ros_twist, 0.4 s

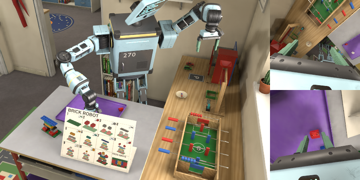R 455 -391 37, -1 0 -100, 76 -65 -1, 45. L 474 354 512, 0 0 -100, 0 -100 0, 110. Base. Camera 1686 -426 1175, -78 21 -59, 24 97 3

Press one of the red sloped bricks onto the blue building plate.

right_twist: {linear: {x: 0.001, y: -0.001, z: -0.033}, angular: {x: 0.00, y: 0.00, z: -0.02}}
right_gripper: {position: 0.045}
left_twist: {linear: {x: 0.000, y: 0.000, z: 0.000}, angular: {x: 0.00, y: 0.00, z: 0.00}}
left_gripper: {position: 0.110}
cmd_vel: {linear: {x: 0.000, y: 0.000}, angular: {z: 0.000}}
